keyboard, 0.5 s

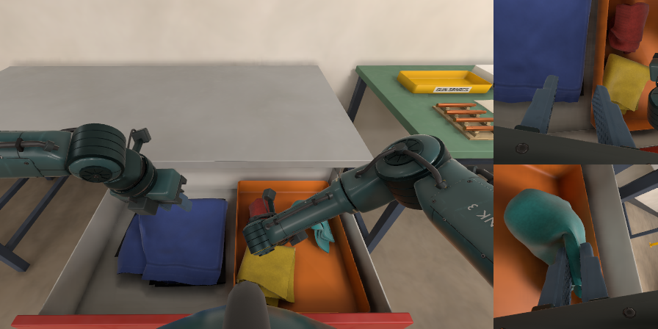R 172 545 374, 69 46 55, 55 -83 1, 10. L -144 393 299, 24 92 30, 97 -19 -17, 36. Base. Head 0 43. Camera 638, 0 68 73, 100 0 0

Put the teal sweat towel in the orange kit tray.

R> a17 f9 w2 j4 x4
